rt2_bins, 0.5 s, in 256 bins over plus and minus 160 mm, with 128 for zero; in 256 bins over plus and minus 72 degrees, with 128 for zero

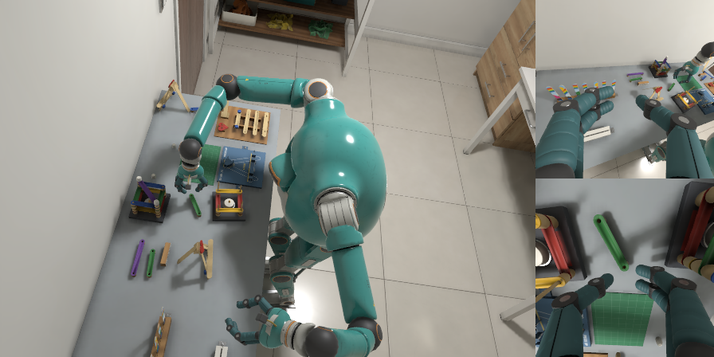R 463 -22 66, 0 0 -100, 100 2 0, 30, tips 0 -24 145, 12 23 146, -12 23 146. L 296 534 371, 73 -41 -54, -40 -91 15, 30, tips 0 24 146, 12 -23 147, -12 -23 147. Base. Camera 370 858 1421, -12 -57 -81, -99 1 14

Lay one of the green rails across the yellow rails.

0 128 128 122 128 128 129 199 128 130 128 128 127 128 128 127 128 128 128 128 128 128 128 195 128 128 128 128 128 128 128 128 128 128 128 128
